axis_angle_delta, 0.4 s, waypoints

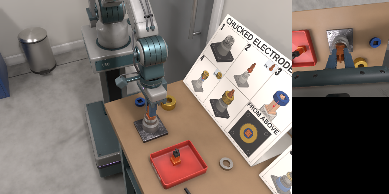R 602 -1 97, 1 0 -100, -100 -10 -1, 16. Base. Camera 1122 -184 712, -67 22 -71, 31 95 -1

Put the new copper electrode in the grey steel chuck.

position: 0.0 0.0 -0.3; gripper: 0.7
base: 0.0 0.0 0.0
